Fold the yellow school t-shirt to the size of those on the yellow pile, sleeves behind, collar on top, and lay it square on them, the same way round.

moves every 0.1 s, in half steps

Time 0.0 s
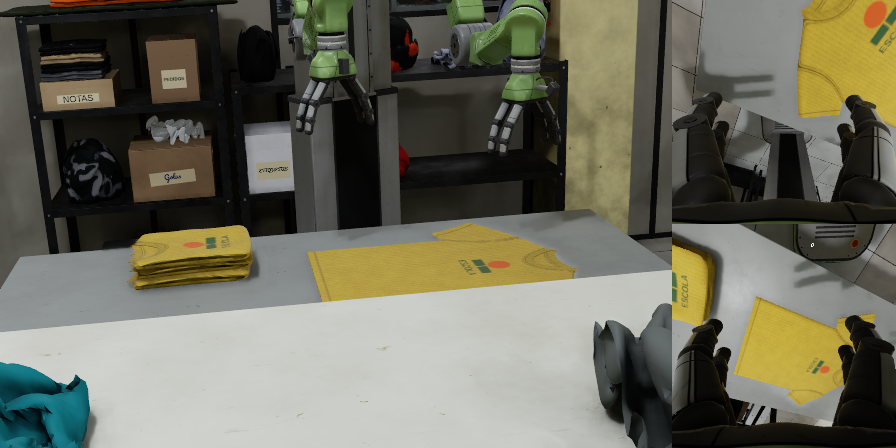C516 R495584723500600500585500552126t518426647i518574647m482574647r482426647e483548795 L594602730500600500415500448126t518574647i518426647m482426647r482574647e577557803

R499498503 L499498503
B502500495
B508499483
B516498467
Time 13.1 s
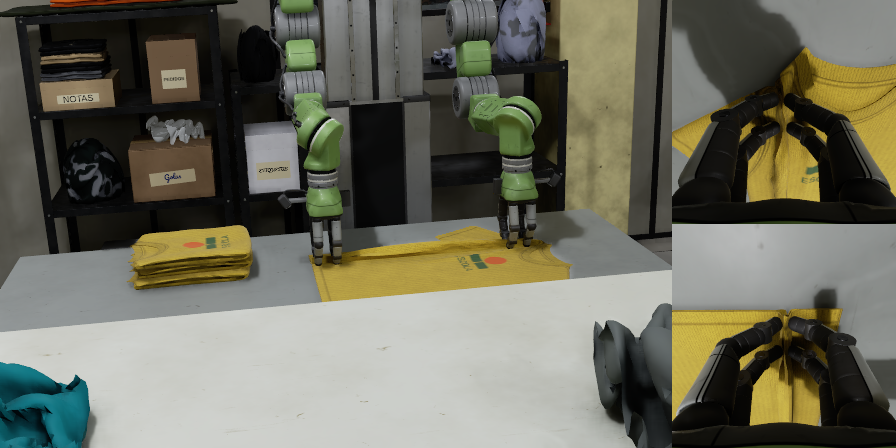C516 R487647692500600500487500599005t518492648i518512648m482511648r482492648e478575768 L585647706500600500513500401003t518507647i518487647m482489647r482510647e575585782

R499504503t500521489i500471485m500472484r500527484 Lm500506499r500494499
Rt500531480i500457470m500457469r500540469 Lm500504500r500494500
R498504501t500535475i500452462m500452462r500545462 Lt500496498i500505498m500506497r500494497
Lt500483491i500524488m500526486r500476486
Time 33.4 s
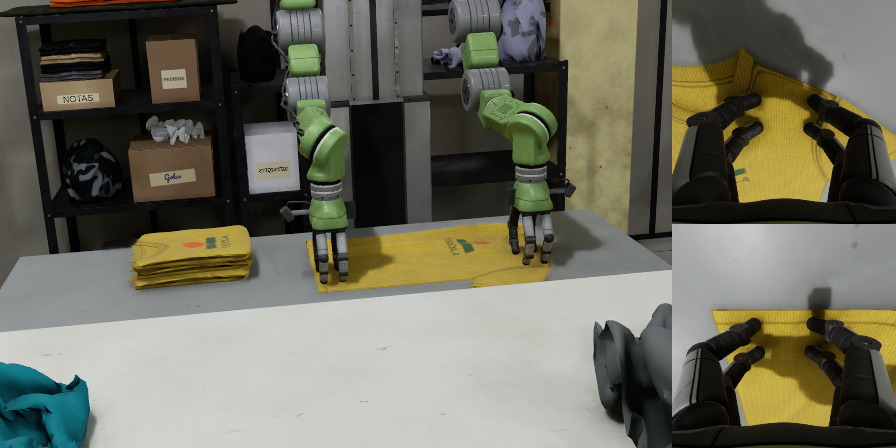C516 R489647672500600500486500599047t518469646i518532646m482532646r482468646e480576748 L588647686500600500513500401048t518532646i518468646m482468646r482532646e578578762

R499506503500500500500 L499506503
Lt500499500
Rm500499500 L499504503
hold
R499504503t500499501i500499501 Li500501501
hold
Rr500499501 Lm500500501
hold
Rt500499500 Lt501500501
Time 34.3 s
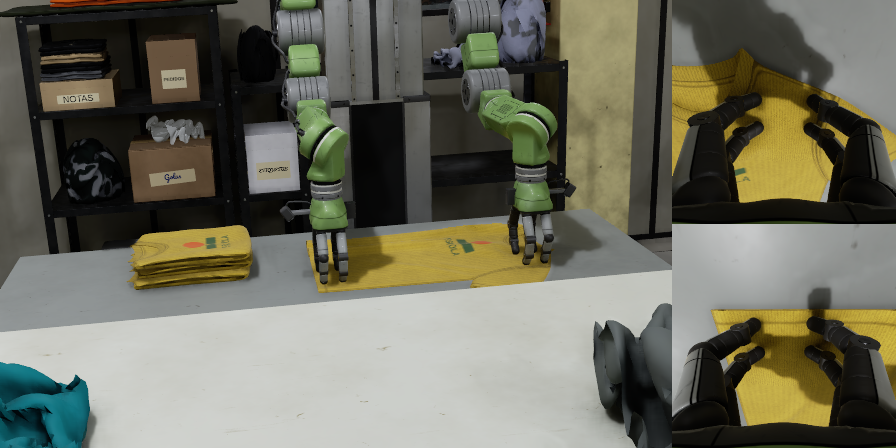C516 R489647672500600500486500599048t518468647i518532647m482532646r482469647e480576748 L588647686500600500513500401047t519532647i518468647m482468647r482532646e578578762

Ri500499500
Rm500499501
Rt500502500i500497500r500501500 Lt500498499i500502500m500502500r500499500
R499504506t500506500i500494500m500495500r500505500 L501504504t500493499i500506500m500506500r500495500
R498506508m500494500 L500504507t500494500
R498504508t500506500i500494500r500506500 L500504510t500495500m500506500r500495500
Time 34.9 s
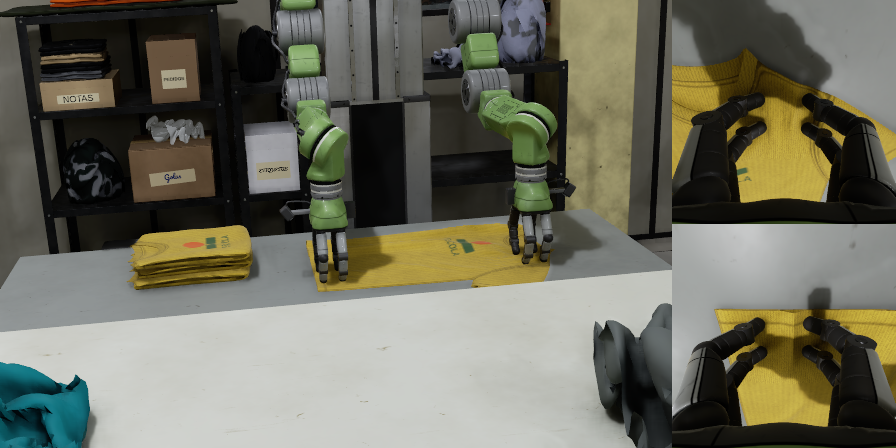C516 R489647673500600500486500599039t518473647i518528647m482528647r482472647e480576749 L588647686500600500513500401038t519526647i518472647m482472647r482528646e578578762

R500504510t500506500i500495500m500495500r500506500 L500504510t500495500i500505500m500506500r500495500
R500506510t500506500i500495500m500494500r500506500 L500504510t500495500i500505500m500506500r500495500
R498504511t500506500i500495500r500506500 L500506510t500495500i500505500m500505500r500495500
R498504511t500506500i500495500m500495500r500506500 L498504508t500495500i500505500m500505500r500496500
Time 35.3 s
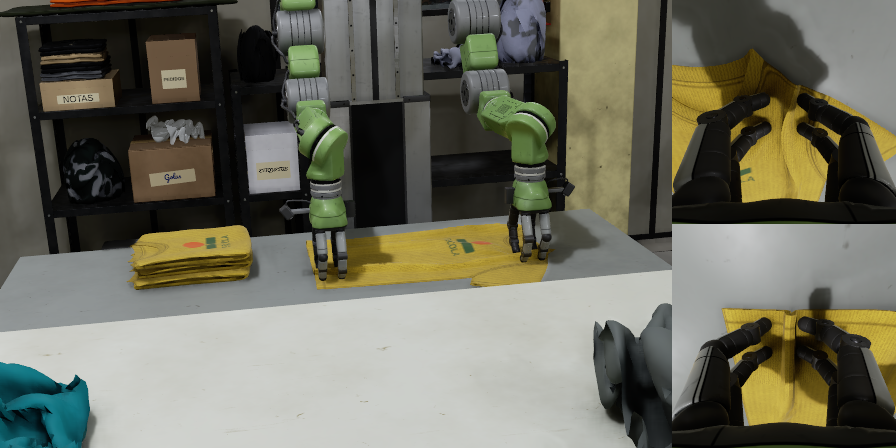C516 R489647674500600500486500599025t518481647i518522647m482522647r482479647e480577750 L588647688500600500513500401027t519520647i518478646m482478647r482523646e578579764

R500506510t500506500i500495500m500495500r500506500 L500504510t500495500i500505500m500505500r500496500
R500506510t500506500i500495500m500495500r500506500 L500506510t500495500i500505500m500505500r500496500
R498506511t500506500i500495500m500495500r500505500 L500506510t500495500i500505500m500505500r500496500
R498506511t500506500i500495500m500495500r500505500 L498506511t500495500i500504500m500505500r500496500
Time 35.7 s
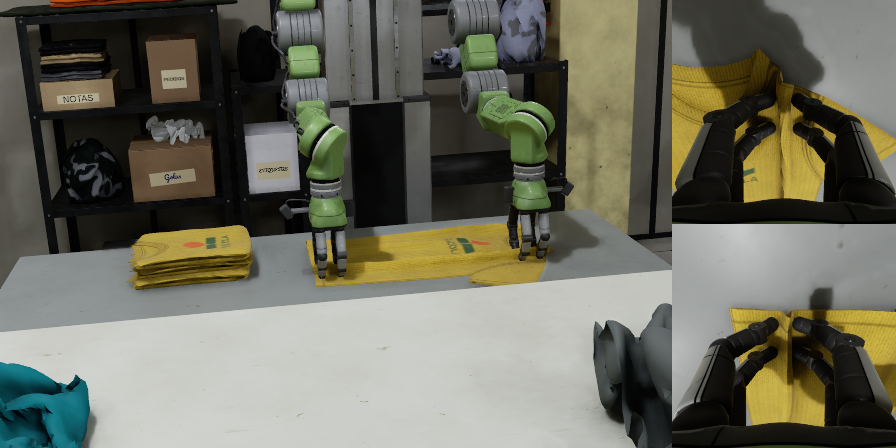C516 R489647676500600500486500599012t518488647i518516646m482517647r482485647e480577752 L588647689500600500513500401015t519514647i518483646m482484646r482518646e578579765

R498506511t500506500i500495500m500495500r500505500 L498506511t500495500i500504500m500505500r500496500
R498506511t500506500i500495500m500495500r500505500 L498506511t500495500i500504500m500505500r500496500
R498506511t500506500i500495500m500495500r500505500 L498506511t500495500i500504500m500505500r500496500
R498506511t500506500i500495500m500495500r500505500 L498506511t500495500i500504500m500505500r500496500
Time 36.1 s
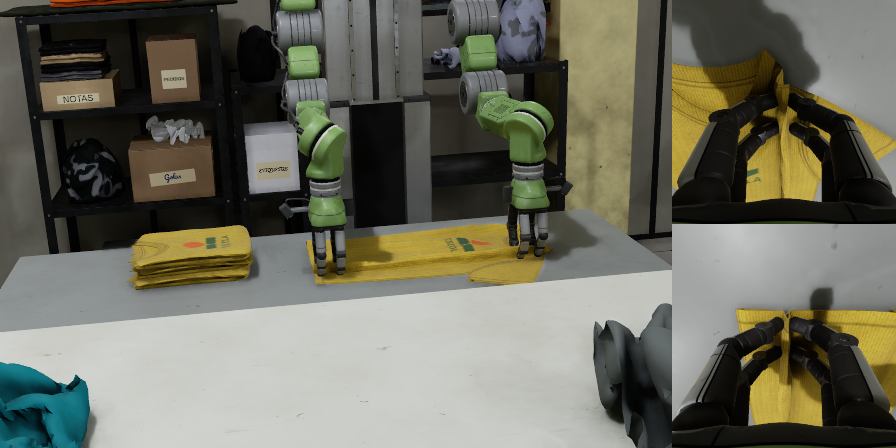C516 R489647677500600499486501599002t518494648i518512647m482511647r482490647e479578753 L588647690500600499513499401004t519508647i518488646m482489646r482513646e578580767

R499508513t500502499i500495500m500495500r500505500 L498506511t500495500i500504500m500505500r500496500
R499508513i500494500m500495500r500506500 Lt500495500i500504501m500505500r500496501
Ri500493499m500494499r500507499 Lt500500499i500505500m500505500r500496500
Ri500493499m500493499r500503499 Li500506500m500506500r500495500
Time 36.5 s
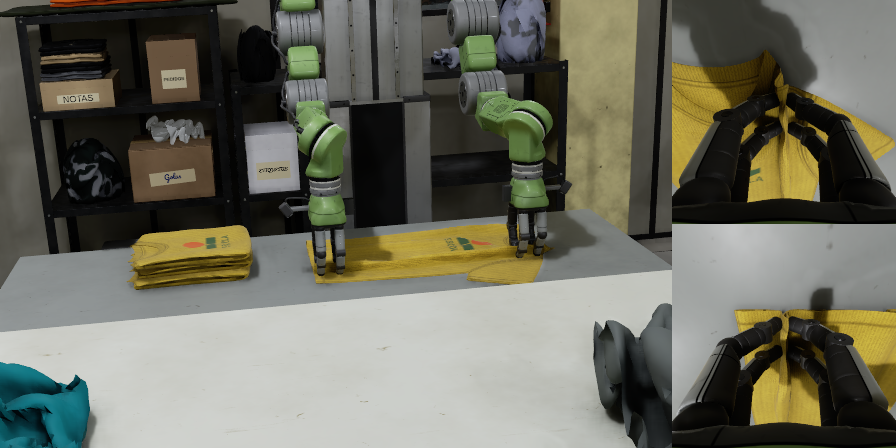C516 R489647678500600499486501599002t518492648i518510648m482510648r482491648e479578754 L588647691500600499513499401002t519508647i518490647m482493647r482511647e577580768

R499508506t500504498i500495498m500495498r500506497 L499508506i500502499m500507499r500494499
R499508506t500518491i500476487m500476487r500526486 Lt500495499i500505498m500506498r500495498
Rt500530481i500461472m500461472r500542471 L501506504t500481491i500524487m500524486r500475487
Rt500536474i500453461m500454461r500549459 Lt500470481i500539472m500539470r500460472
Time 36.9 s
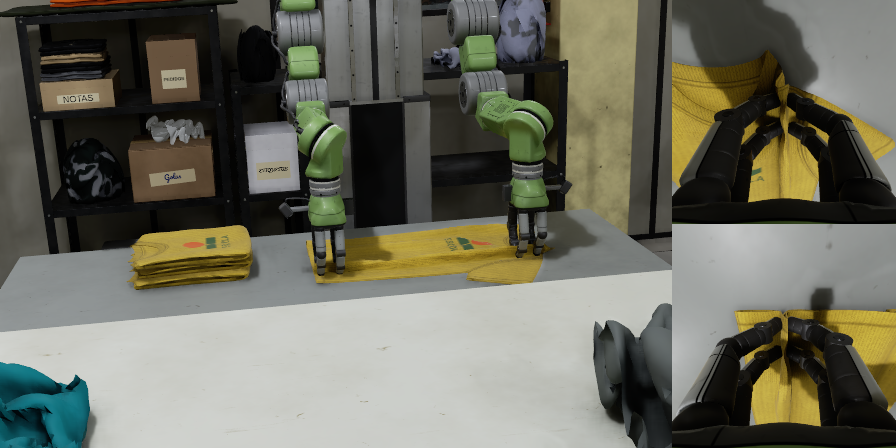C516 R489647678500600500486501599000t518493647i518509647m482508647r482492648e479578754 L588647692500600500513500401000t519507647i518491647m482494647r482511647e577580768

R499506506m500454462 Lt500465476i500546463m500545461r500453463
Ri500454463r500548460
Lr500454464
hold
L499504503
hold
R498502508 L499502506
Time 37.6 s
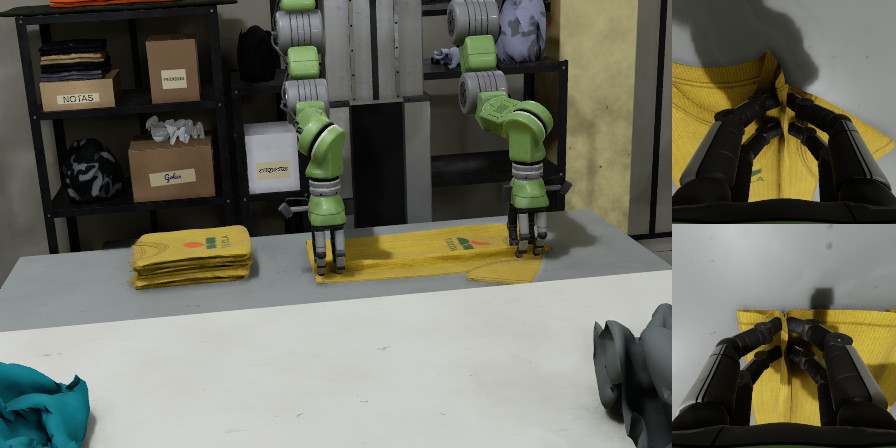C516 R489647678500600500486500599000t518493647i518509647m482508647r482492647e479578754 L588647692500600500513500401000t519507647i518491647m482494647r482511647e577580768

R500498510 L500496507
R498492511 L500490510
R496484512 L499484513
R497478517 L499478516
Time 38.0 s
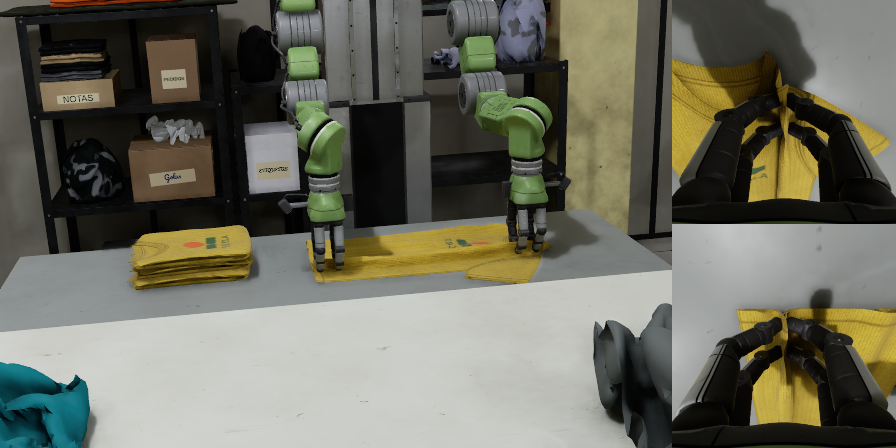C516 R488645680500600500486500599000t518493647i518509647m482508647r482492647e479578756 L588645693500600500513500401000t519507647i518491647m482494647r482511647e577581770

R496474519 L497472517502500499500
R495470521 L497468521
R494466523 L497466524
R494466526 L498466526
